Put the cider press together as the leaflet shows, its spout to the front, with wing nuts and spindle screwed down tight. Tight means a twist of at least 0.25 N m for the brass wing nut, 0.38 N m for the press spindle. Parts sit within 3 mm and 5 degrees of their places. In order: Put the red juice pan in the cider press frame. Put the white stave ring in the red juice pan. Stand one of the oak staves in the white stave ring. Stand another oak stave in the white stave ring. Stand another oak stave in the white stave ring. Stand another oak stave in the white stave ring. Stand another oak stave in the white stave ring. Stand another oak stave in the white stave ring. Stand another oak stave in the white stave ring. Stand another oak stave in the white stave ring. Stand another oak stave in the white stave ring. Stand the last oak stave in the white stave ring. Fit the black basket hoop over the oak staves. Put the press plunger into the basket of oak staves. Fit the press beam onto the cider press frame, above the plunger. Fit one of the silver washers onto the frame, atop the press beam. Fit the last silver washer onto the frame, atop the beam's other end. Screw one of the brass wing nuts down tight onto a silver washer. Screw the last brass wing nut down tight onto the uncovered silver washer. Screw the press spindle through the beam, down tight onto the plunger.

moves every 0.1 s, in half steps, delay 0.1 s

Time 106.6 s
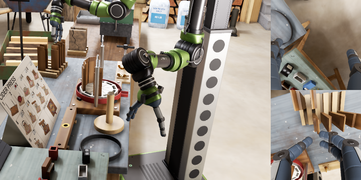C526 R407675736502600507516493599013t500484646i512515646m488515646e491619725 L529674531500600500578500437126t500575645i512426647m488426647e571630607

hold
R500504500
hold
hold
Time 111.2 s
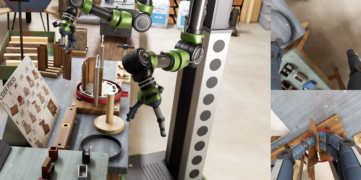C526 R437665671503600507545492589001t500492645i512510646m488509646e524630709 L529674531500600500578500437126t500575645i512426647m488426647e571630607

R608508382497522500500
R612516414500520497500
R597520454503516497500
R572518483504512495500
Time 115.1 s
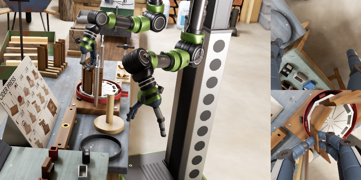C526 R463676654506599508558490581001t500491645i512509646m488509646e538630716 L529674531500600500578500437126t500575645i512426647m488426647e571630607

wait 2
Rt500511495i500490495m500489495
R502498501t500499500i500499500m500499500
R502486501t500498500i500501500m500501500
R500472503t500498500i500503500m500503500
R496458507t500498500i500504500m500504500
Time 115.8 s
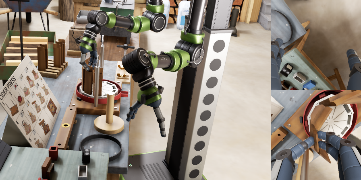C526 R463675654506599508558490581005t500489645i512511646m488511647e538630716 L529674531500600500578500437126t500575645i512426647m488426647e571630607

R486448517498498499500t500498500
R464446540498494499500t500497500
R439448563500488500500t500497500
R413462591500484500500m500501500
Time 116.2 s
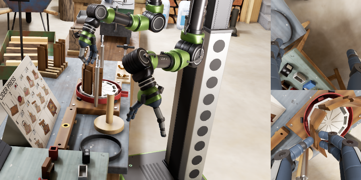C526 R460667657506600507557490582011t500486645i512514646m488514647e535630714 L530674531500600500578500437126t500575645i512426647m488426647e571630607

R396478608500480500500
R387490619500478500500
R381498622500478503500
R383502623500478503500i500501500
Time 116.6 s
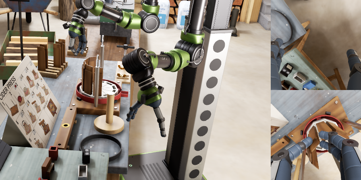C526 R443663674506600508547490588013t500484645i512514646m488515647e525630710 L529674531500600500578500437126t500575645i512426647m488426647e571630607

R381506625500478503500
R383506623502478501500
R380508624502478501500
R381508622499478502500
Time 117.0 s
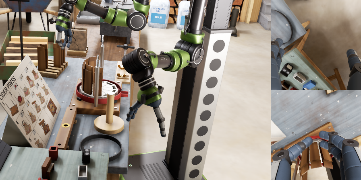C526 R423664694504600508536491593013t500484645i512515646m488515647e508627712 L529674531500600500578500437126t500575645i512426647m488426647e571630607

R381510622499480502500
R383514623499480502500
R387522619500480503500
R400538606500482503500
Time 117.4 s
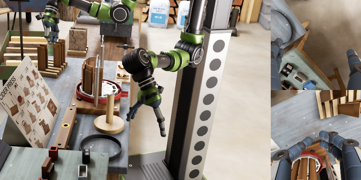C526 R402667714503600507525492597013t500484645i512515646m488515647e488618719 L529674531500600500578500437126t500575645i512426647m488426647e571630607

R418550588500484503500
R445554559
R470548532502494501500
R490532512
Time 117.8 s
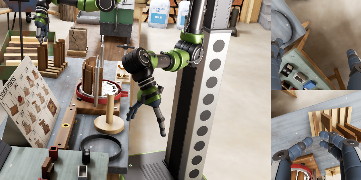C526 R389675728502600507517492598013t500484645i512515646m488515647e475609725 L529674531500600500578500437126t500575645i512426647m488426647e571630607

hold
R503504500
hold
R503500500
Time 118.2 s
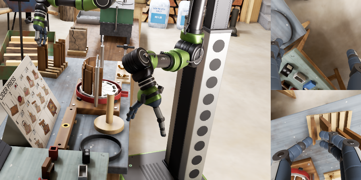C526 R388678729502600508516492598013t500484645i512515646m488515647e474608725 L529674531500600500578500437126t500575645i512426647m488426647e571630607

hold
R501500498
R500500494
R501506493
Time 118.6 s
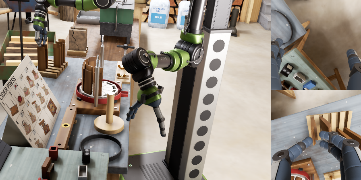C526 R388679729502600508516492598013t500484645i512515646m488515647e474608725 L529674531500600500578500437126t500575645i512426647m488426647e571630607

R501512493
R501520496
R503524497
R503522500
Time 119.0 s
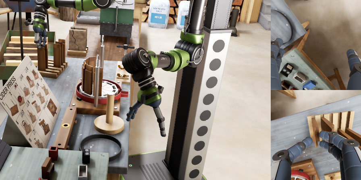C526 R388681728502600508516492598013t500484645i512515646m488515647e473607725 L529674531500600500578500437126t500575645i512426647m488426647e571630607

R503518500
hold
R503506500
hold
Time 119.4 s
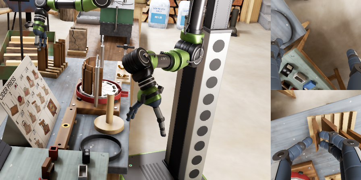C526 R388684728502600508516492598013t500484645i512515646m488515647e472607725 L529674531500600500578500437126t500575645i512426647m488426647e571630607

hold
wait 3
R504496498
R503496497
hold
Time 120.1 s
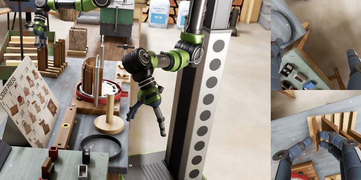C526 R388684728502600508516492598013t500484645i512515646m488515647e473607725 L529674531500600500578500437126t500575645i512426647m488426647e571630607

hold
hold
R503500500t500503500i500496500m500495500
R503500500499498502500t500504500
Rt500504500i500496500m500495500
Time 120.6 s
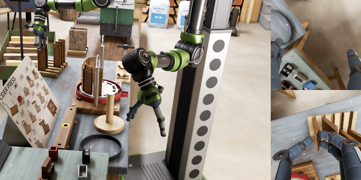C526 R388684728502600508516492598010t500486645i512514646m488513647e472607725 L529674531500600500578500437126t500575645i512426647m488426647e571630607

Rt500504500i500495500m500494500
R503496500500500500500t500504500m500494500
R503494500t500499500i500495500m500500499
R503480500t500505498i500497499m500495498
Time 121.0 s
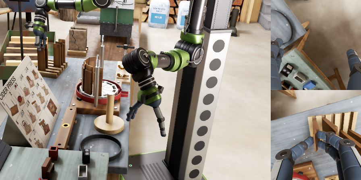C526 R388684728501600508515492599004t500488646i512510647m488509648e473607725 L529674531500600500578500437126t500575645i512426647m488426647e571630607

R506464500t500515493i500490495m500488494
R518448497502494501500t500524487i500485492m500481491
R539442491502484501500t500524486i500482491m500480490
R577448484504470501500i500482491
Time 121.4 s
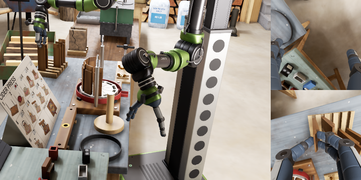C526 R390678727500600508512492599001t500490644i512509646m488508647e477610724 L529674531500600500578500437126t500575645i512426647m488426647e571630607

R610460475507456504500
R635484470512446505500t500522488
R645504468516440509500
R637522471519438511500
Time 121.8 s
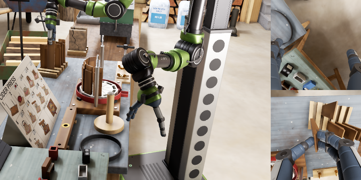C526 R409674723494599513486486598001t500491644i512509646m488508647e495622719 L529674531500600500578500437126t500575645i512426647m488426647e571630607

R624534477520438514500
R611540484523430517500
R601542491524420521500
R592536502526408522500
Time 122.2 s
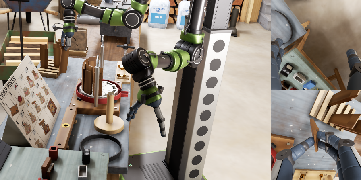C526 R427680720477595520452471583001t500491644i512509646m488508647e517629714 L529674531500600500578500437126t500575645i512426647m488426647e571630607

R586526510527400520500
R577516518526394516500
R570510522524392512500
R563506527522388505500
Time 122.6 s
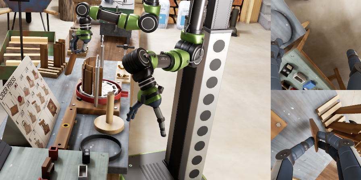C526 R440683723457589514419455539001t500491644i512509646m488508647e535630712 L530674531500600500578500437126t500575645i512426647m488426647e571630607

R558502528521388500500
R554496530521386491500
R553492527520386486500
R553486521521386478500
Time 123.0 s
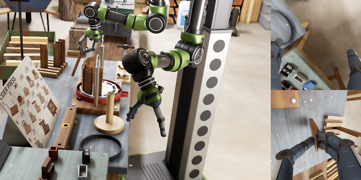C526 R449683727456590494413456477001t500491644i512509646m488508647e543630711 L529674531500600500578500437126t500575645i512426647m488426647e571630607

R555484515522386471500
R557476507523388467500
R562470498525388464500
R570462486527394462500
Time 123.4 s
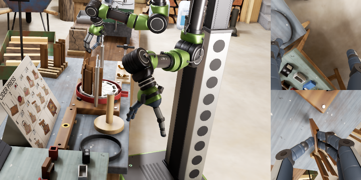C526 R458680728479597484440475424001t500491644i512509646m488508647e544630711 L529674531500600500578500437126t500575645i512426647m488426647e571630607

R579454478530400465500
R584452472528416474500
R585454470523428482500i500481490m500479489
R585462467516440493500
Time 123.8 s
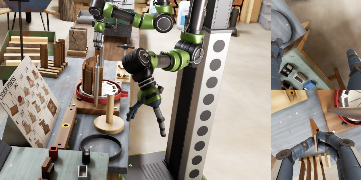C526 R470673725500600494479494402001t500491644i512509646m488508647e550629713 L529674531500600500578500437126t500575645i512426647m488426647e571630607

R583468460510444498500
R577470440500442503500
R565472416492434504500
R553474393486428501500
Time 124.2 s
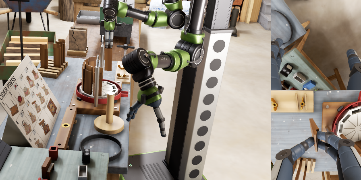C526 R483668717502600500513500401001t500491644i512509646m488508647e565625720 L530674531500600500578500437126t500575645i512426647m488426647e571630607

R542476376486422498500
R533482365488420495500
R524486360491418495500
R516496357493418496500
